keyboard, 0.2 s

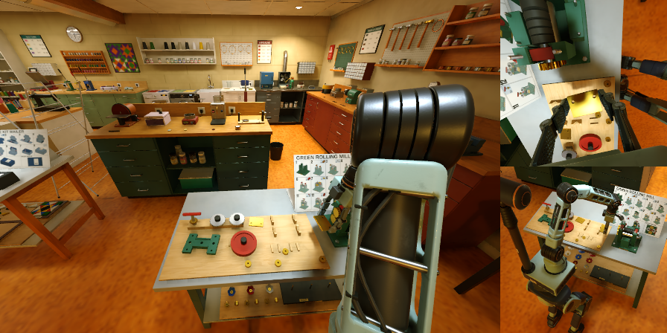R 303 526 440, -16 99 3, 20 6 -98, 67. Base. Camera 678, 0 54 84, 100 0 0

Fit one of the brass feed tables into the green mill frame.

> d25 r27 w22 i1 q14 l1 x9
